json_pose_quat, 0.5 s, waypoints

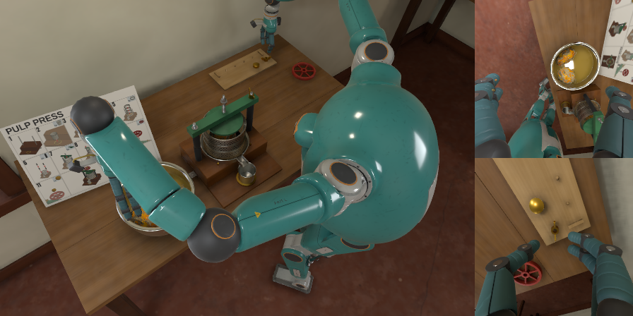R 478 -560 96, 0 1 -100, 60 -80 -1, 44, tips 0 -31 146, 12 30 147, -12 30 147. L 498 405 391, 0 0 -100, 71 -70 0, 126, tips 0 88 137, 12 -87 139, -12 -87 139. Base. Camera 108 682 1104, 21 -52 -83, -92 -40 2
{"right": {"position": [0.478, -0.560, 0.096], "rotation": [0.004, -0.949, -0.314, -0.001], "gripper": 0.044, "thumb": [0.000, -0.031, 0.146], "index": [0.012, 0.030, 0.147], "middle": [-0.012, 0.030, 0.147]}, "left": {"position": [0.498, 0.405, 0.391], "rotation": [0.000, -0.922, -0.386, -0.001], "gripper": 0.126, "thumb": [0.000, 0.088, 0.137], "index": [0.012, -0.087, 0.139], "middle": [-0.012, -0.087, 0.139]}, "base": [0.000, 0.000, 0.000]}

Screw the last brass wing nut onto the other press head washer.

{"right": {"position": [0.478, -0.559, 0.045], "rotation": [-0.002, -0.949, -0.314, -0.004], "gripper": 0.030, "thumb": [0.000, -0.025, 0.145], "index": [0.012, 0.025, 0.146], "middle": [-0.012, 0.025, 0.146]}, "left": {"thumb": [0.000, 0.087, 0.138], "index": [0.012, -0.086, 0.139], "middle": [-0.012, -0.086, 0.138]}}
